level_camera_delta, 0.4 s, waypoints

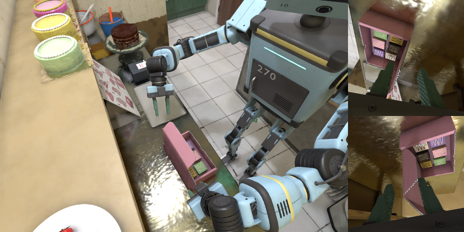R -89 646 515, 6 76 -65, 95 15 26, 40. L 41 666 186, -25 82 52, -84 8 -53, 40. Base. Camera 1682, -5 79 61, 100 6 0

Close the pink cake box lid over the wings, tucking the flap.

R496518498512519487500 L500500500499499500500 B500500500
